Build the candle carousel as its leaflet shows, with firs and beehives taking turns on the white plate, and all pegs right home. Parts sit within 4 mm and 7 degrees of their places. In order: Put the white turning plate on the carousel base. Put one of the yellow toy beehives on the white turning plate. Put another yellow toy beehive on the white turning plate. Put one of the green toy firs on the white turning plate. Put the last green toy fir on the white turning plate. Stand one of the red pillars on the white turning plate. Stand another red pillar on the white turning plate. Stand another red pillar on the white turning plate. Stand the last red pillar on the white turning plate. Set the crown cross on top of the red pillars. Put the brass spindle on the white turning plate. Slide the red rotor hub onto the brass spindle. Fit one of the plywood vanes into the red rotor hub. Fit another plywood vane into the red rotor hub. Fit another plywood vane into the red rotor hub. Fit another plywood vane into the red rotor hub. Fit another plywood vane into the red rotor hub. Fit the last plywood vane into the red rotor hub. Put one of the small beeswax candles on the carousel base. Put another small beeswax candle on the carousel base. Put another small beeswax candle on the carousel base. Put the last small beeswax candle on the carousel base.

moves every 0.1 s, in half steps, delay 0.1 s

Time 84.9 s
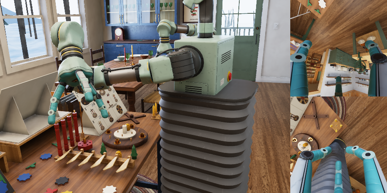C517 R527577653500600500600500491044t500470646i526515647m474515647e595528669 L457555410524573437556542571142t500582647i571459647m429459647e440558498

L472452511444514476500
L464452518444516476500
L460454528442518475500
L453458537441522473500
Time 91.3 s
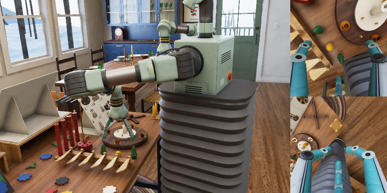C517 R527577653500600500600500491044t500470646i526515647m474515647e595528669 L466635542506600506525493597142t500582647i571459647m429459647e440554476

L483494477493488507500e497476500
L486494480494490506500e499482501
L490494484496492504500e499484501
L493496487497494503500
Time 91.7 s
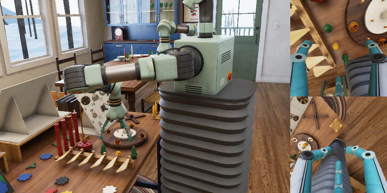C517 R527577653500600500600500491044t500470646i526515647m474515647e595528669 L463634539502600502518498598142t500582647i571459647m429459647e439550475

hold
L499496493499498501500
hold
hold
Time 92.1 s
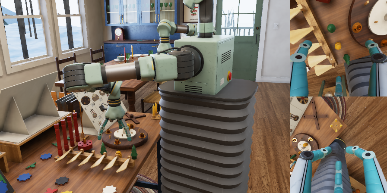C517 R527577653500600500600500491044t500470646i526515647m474515647e595528669 L461634537500600500515500599142t500582647i571459647m429459647e439549475

L501498499
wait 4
L503496497
hold
hold
hold
L501498496500502500500t500499500i499500500m501500500
L501500496500512500500t500491500i492505500m508505500
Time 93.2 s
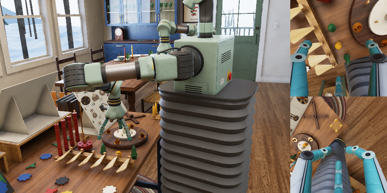C517 R527577653500600500600500491044t500470646i526515647m474515647e595528669 L462633537500600500515500599142t500582647i571459647m429459647e439549475

L501508496500524500500t500488500i490506500m510506500
L501532496501530501500t500489500i490506500m510506500
L500558494501528501500t500492500i491505500m509505500
L501574496t500494500i490505500m510505500
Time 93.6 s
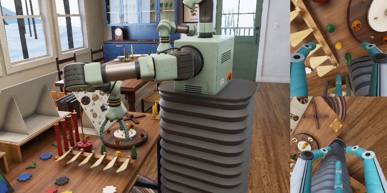C517 R527577653500600500600500491044t500470646i526515647m474515647e595528669 L462635537500600500525500597125t500570647i561465647m439465647e439549476

L501576496500510500500t500495500i490505500m510505500
L500562497t500495500i491506500m509506500
L501548496t500493500i491506500m509506500
L501528496t500492500i490506500m510506500
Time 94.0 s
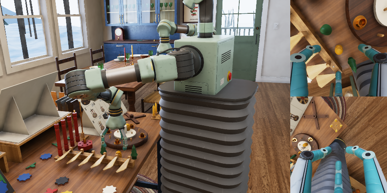C517 R527577653500600500600500491044t500470646i526515647m474515647e595528669 L462647537500600500532500595103t500563647i550471647m450471647e440556477

Lt500492500i490506500m510506500
L501502499t500492500i490506500m510506500
Lt500492500i490506500m510506500
Lt500492500i495503500m505503500
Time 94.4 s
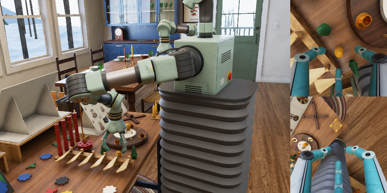C517 R527577653500600500600500491044t500470646i526515647m474515647e595528669 L462650536500600500533500595079t500553647i538478647m462478647e440559478

Lt500489500i495503500m505502500
Lt500488500
Lt500497499i494503498m506503498
Lt500489497i484509495m516510495
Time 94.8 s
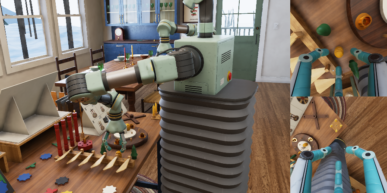C517 R527577653500600500600500491044t500470646i526515647m474515647e595528669 L462650536500600500533500595060t500541647i532482647m468481647e440559478

L503504497t500494500i495502500m504503500
L503516497t500496500i498501501m502501501
L503528497t500498501i500500502m500500502
L503538497t500496501i498502501m503501501
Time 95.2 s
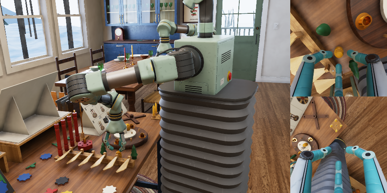C517 R527577653500600500600500491044t500470646i526515647m474515647e595528669 L462651536500600500533500595043t500533646i523486646m476486646e440559478

L503538497i497502500m503502500
L503534497t500495500i496502500m504502500
L503524497t500494500i496502500m504503500
L501512499t500494499i496502500m504502500
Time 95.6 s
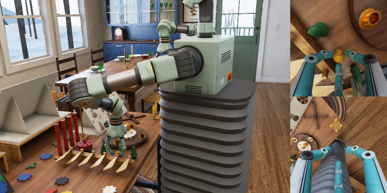C517 R527577653500600500600500491044t500470646i526515647m474515647e595528669 L462657536500600500533500595036t500529647i521488646m479488646e441563479

Lt500495500i496502500m504502500
Lt500495500i496502500m504502500
Lt500496499i495503498m505503498
Lt500492497i490506495m510506495
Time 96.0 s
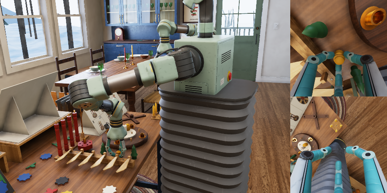C517 R527577653500600500600500491044t500470646i526515647m474515647e595528669 L462659536500600500533500595027t500523647i518489647m482489647e441565479

Lt500490495i486508492m514509492
Lt500490495i487508493
Lm513508493
hold
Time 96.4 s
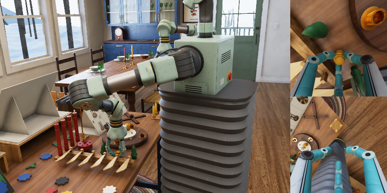C517 R527577653500600500600500491044t500470646i526515647m474515647e595528669 L462659536500600500533500595025t500523646i517490646m483490646e441565479

hold
L501488499
L501476499
L501456501
L501442507500496500500
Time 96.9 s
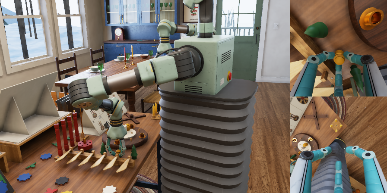C517 R527577653500600500600500491044t500470646i526515647m474515647e595528669 L462657536500600500533500595025t500523646i517491646m483490646e441564479

L502432526500486500500
L502434548500472500500
L503444581500450500500
L505458606500432500500
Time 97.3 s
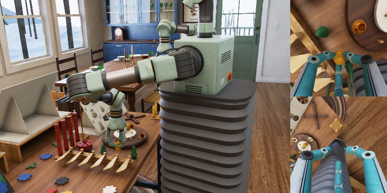C517 R527577653500600500600500491044t500470646i526515647m474515647e595528669 L462648541500600500524500597025t500523646i517491646m483490646e440559480

L505468623500420500500e505512609
L507472629501418499500
L506474625501422499500
L506478616501428499500
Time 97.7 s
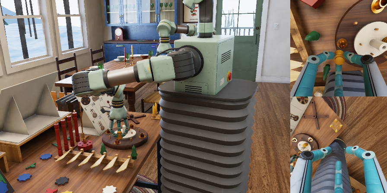C517 R527577653500600500600500491044t500470646i526515647m474515647e595528669 L463643561500600500482500598025t500523646i517491646m483490646e441560496

L505488592500440500500
L503502567501454501500
L502514540
L501524518501488501500
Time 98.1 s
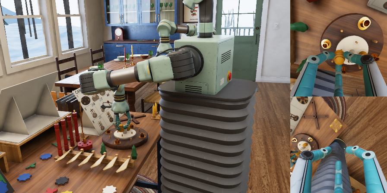C517 R527577653500600500600500491044t500470646i526515647m474515647e595528669 L463641576500600500451500587025t500523646i517491646m483490646e444563510

L501520507
hold
hold
hold
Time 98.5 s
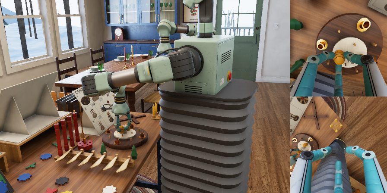C517 R527577653500600500600500491044t500470646i526515647m474515647e595527669 L463644578500600500448500586025t500523646i517491646m483490646e445565512

hold
L501498496
L503502494
L503506492
L504510493
L503512494
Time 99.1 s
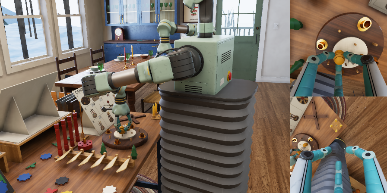C517 R527577653500600500600500491044t500470646i526515647m474515647e595528669 L464645577500600500448500586025t500523646i517491646m483490646e445566512

L501510496
L500506497
L500504497
L500504497500502500500
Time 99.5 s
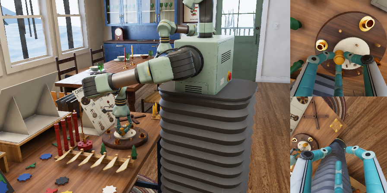C517 R527577653500600500600500491044t500470646i526515647m474515647e595528669 L464647577500600500448500586025t500523646i517491646m483490646e446567512

L500508497500504500500
L499510499500506500500
L499510499500506500500i487506493m512508493
L499510499500506500500
